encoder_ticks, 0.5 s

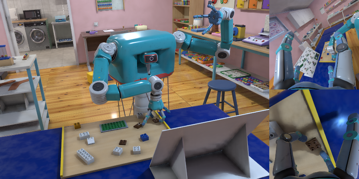R joints 54 41 -59 112 -115 95 -112, 393 -156 21, -1 1 -100, 99 11 -1, 49, tips 0 -32 112, 96 0 108, 0 31 112, -93 0 111. L joints 53 54 10 117 -62 67 -87, 391 187 518, 19 -98 -7, -96 -20 21, 126, tips 0 73 123, 73 0 123, 0 -73 123, -73 0 123. Torso joints 355. Base. Camera 1319 -800 658, -81 45 -37, 51 86 -6
2667,2518,1371,3319,741,3132,770,49,0,-32,112,96,0,108,0,31,112,-93,0,111,2647,2661,2165,3374,1337,2808,1059,126,0,73,123,73,0,123,0,-73,123,-73,0,123,355,0,0,2048

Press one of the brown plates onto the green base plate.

2658,2514,1360,3305,726,3117,762,50,0,-32,112,96,0,108,0,31,112,-97,0,108,2648,2661,2165,3373,1337,2808,1058,126,0,73,123,73,0,123,0,-73,123,-73,0,123,355,0,0,2048
